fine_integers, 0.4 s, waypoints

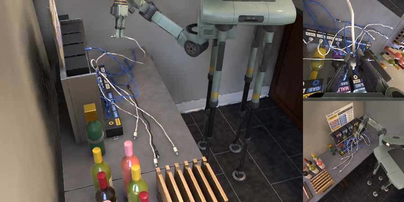R 640 185 1154, 6 42 -90, -63 72 29, 14. Base. Camera 290 1692 1924, 10 -78 -62, -99 -10 -3
64033,18506,115392,-9443,27261,5726,1397,0,0,0

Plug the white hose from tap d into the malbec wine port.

71309,18237,113181,-6553,29857,6521,22,-4,-2,0
